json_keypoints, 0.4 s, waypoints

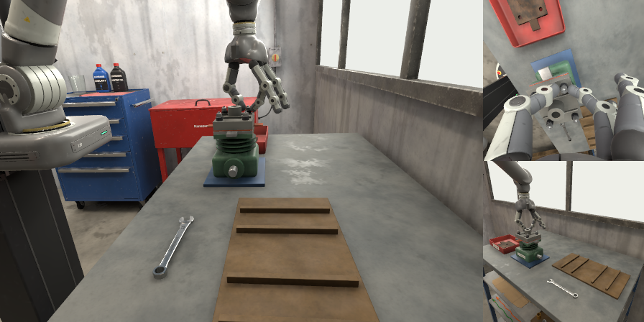R 597 88 189, 1 0 -100, 90 -43 1, 14, tips 0 -20 176, 30 100 174, 0 18 178, -30 100 175. Camera 608 -696 308, -4 94 -35, 100 3 -5
{"arm": {"points": [596.7, 88.3, 309.0, 582.0, 95.4, 188.9, 612.9, 80.7, 189.1], "thumb": [0.0, -19.6, 175.5], "index": [30.3, 100.1, 173.9], "middle": [0.0, 17.9, 178.1], "ring": [-30.3, 100.0, 174.7]}}

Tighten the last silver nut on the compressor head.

{"arm": {"points": [597.1, 87.9, 313.0, 578.3, 97.1, 193.0, 616.8, 78.4, 193.1], "thumb": [0.0, -23.6, 175.5], "index": [30.3, 122.6, 159.0], "middle": [0.0, 22.1, 177.3], "ring": [-30.3, 119.9, 161.0]}}
